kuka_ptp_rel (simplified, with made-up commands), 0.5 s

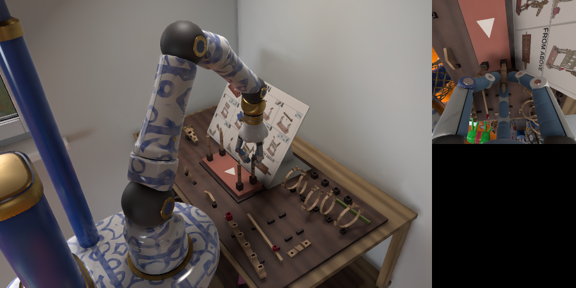R joints -24 29 -10 108 7 44 56, 486 121 139, 0 0 -100, 70 -71 0, 16, tips 0 -16 146, 14 7 146, -14 7 146. Torso joints 508. Base. Camera -136 -531 833, 48 66 -57, 78 -62 -6

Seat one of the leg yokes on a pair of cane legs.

PTP_REL {A1 0.31, A2 -4.52, A3 -0.53, A4 -0.75, A5 -1.12, A6 5.19, A7 -0.93}
GRIP(17.7)
SET_thumb({thumb_x 0.0, thumb_y -1.3, thumb_z -0.2})
